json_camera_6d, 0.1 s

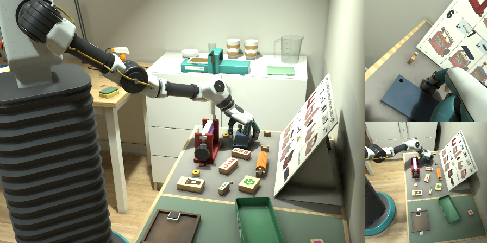R 227 59 1540, 4 91 42, 97 7 -24, 65, tips 15 6 124, 24 87 126, 7 87 126, -10 40 62, -22 40 56. Base. Camera 728, -4 -91 -42
{"arm": {"position": [0.227, 0.059, 1.540], "rotation": [0.242, -0.414, 0.878, 0.969, 0.067, -0.236], "gripper": 0.065, "thumb": [0.015, 0.006, 0.124], "index": [0.024, 0.087, 0.126], "middle": [0.007, 0.087, 0.126], "ring": [-0.010, 0.040, 0.062], "little": [-0.022, 0.040, 0.056]}, "base": [0.000, 0.000, 0.000]}

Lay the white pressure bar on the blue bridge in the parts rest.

{"arm": {"position": [0.226, 0.045, 1.533], "rotation": [0.242, -0.414, 0.878, 0.969, 0.067, -0.236], "gripper": 0.065, "thumb": [0.015, 0.007, 0.124], "index": [0.024, 0.087, 0.126], "middle": [0.007, 0.088, 0.126], "ring": [-0.010, 0.040, 0.065], "little": [-0.022, 0.040, 0.058]}, "base": [0.000, 0.000, 0.000]}
